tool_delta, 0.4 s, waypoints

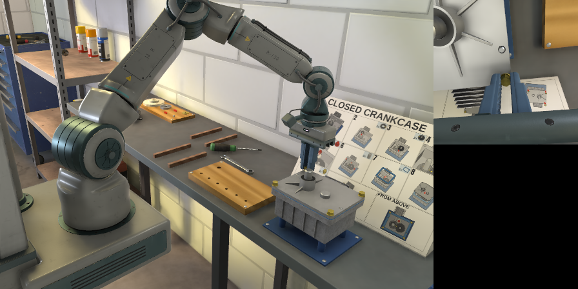R 248 442 876, 0 100 0, -62 0 78, 11. Base. Camera 582, 1 40 92, 100 -2 0

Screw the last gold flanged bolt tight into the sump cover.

R501499500501500502516 B500500500
